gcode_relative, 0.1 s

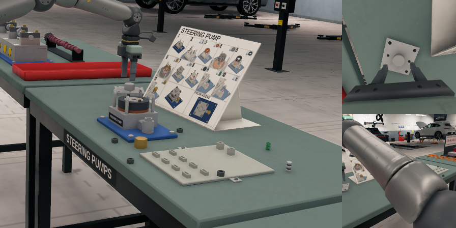R 748 45 58, -1 0 -100, -2 -100 0, 62. Base. Camera -198 -1805 460, 51 82 -25, 86 -51 7

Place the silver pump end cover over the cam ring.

G91 G1 X0.9 Y0.2 Z-1.2
